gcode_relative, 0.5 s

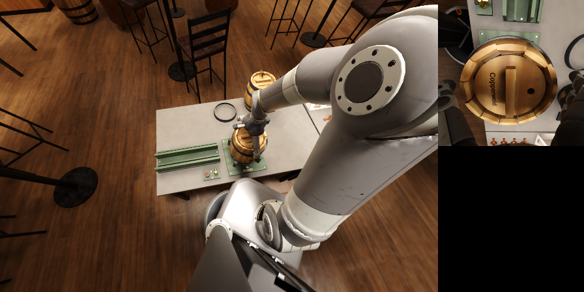R 393 216 235, 2 1 -100, 78 62 2, 152, tips 0 -117 158, 30 115 162, 0 116 162, -30 116 162. Base. Camera -6 185 917, 37 20 -91, 47 -88 0

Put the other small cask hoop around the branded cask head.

G91 G1 X40.4 Y42.1 Z62.2 A-0.4 B0.7 C0.0 S152.3
M100 (thumb) 0.0 8.1 7.3
M100 (index) 0.0 -9.7 6.5
M100 (middle) 0.0 -8.4 5.8
M100 (ring) 0.0 -7.8 5.1
